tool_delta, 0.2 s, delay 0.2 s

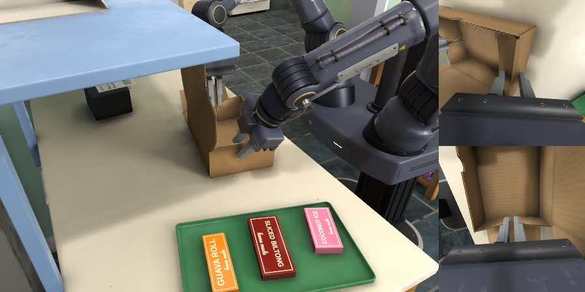R -16 471 877, 5 98 -20, -96 -1 -28, 8. L 44 469 662, -39 85 34, 25 46 -85, 28. Base. Camera 542, -1 58 82, 100 1 0

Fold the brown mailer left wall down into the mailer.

R497499509501499500502 L507504516458472518488 B500500500
